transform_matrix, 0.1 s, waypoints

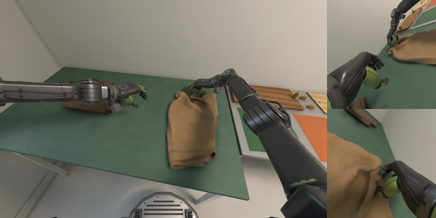R 686 -198 787, 10 16 -98, 54 82 19, 39, tips 15 20 125, 24 74 126, 6 73 125, -10 40 66, -21 39 60. L 519 109 896, 25 -24 -94, -66 66 -35, 39, tips 15 -20 125, 21 -75 125, 4 -74 126, -13 -74 121, -28 -77 109. Base. Head 0 48. Camera 102 0 1309, 67 0 -75, 0 -100 0
right matrix: -0.836 0.540 0.103 0.686 0.549 0.821 0.157 -0.198 0.000 0.187 -0.982 0.787; gripper: 0.039; thumb: 0.015 0.020 0.125; index: 0.024 0.074 0.126; middle: 0.006 0.073 0.125; ring: -0.010 0.040 0.066; little: -0.021 0.039 0.060
left matrix: -0.704 -0.664 0.254 0.519 -0.711 0.661 -0.241 0.109 -0.008 -0.350 -0.937 0.896; gripper: 0.039; thumb: 0.015 -0.020 0.125; index: 0.021 -0.075 0.125; middle: 0.004 -0.074 0.126; ring: -0.013 -0.074 0.121; little: -0.028 -0.077 0.109
base: 0.000 0.000 0.000
head: -0.001 0.839

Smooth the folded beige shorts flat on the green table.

right matrix: -0.830 0.547 0.106 0.687 0.558 0.815 0.159 -0.198 0.001 0.192 -0.981 0.782; gripper: 0.040; middle: 0.005 0.074 0.126; ring: -0.010 0.041 0.066
left matrix: -0.711 -0.654 0.259 0.519 -0.703 0.665 -0.251 0.110 -0.008 -0.360 -0.933 0.896; gripper: 0.040; thumb: 0.015 -0.019 0.124; ring: -0.013 -0.074 0.122; little: -0.027 -0.076 0.109
head: 0.007 0.837
